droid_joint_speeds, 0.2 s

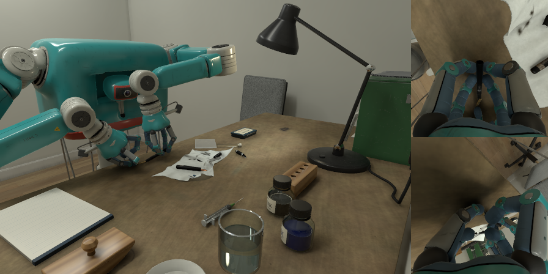R joints 31 50 -39 138 69 -72 -15, 304 -105 11, 2 63 -78, 3 78 63, 6, tips 0 0 123, 19 0 91, 0 20 91, -19 0 91. L joints 97 15 -84 104 -94 92 140, 329 -12 28, 8 19 -98, 84 51 17, 15, tips 0 14 122, 14 0 122, 0 -14 122, -14 0 122. Torso joints 309. Camera 930 -500 315, -63 72 -31, 75 66 -1

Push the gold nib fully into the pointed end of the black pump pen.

[0.00, 0.00, 0.00, 0.00, 0.00, 0.00, 0.00, 0.95, 0.000, 0.000, 0.000, 0.000, 0.000, 0.000, 0.000, 0.000, 0.000, 0.000, 0.000, 0.000, 0.00, 0.00, 0.00, 0.02, 0.00, 0.00, 0.02, 1.00, 0.000, 0.000, 0.000, 0.000, 0.000, 0.000, 0.000, 0.000, 0.000, 0.000, 0.000, 0.000, 0.000]
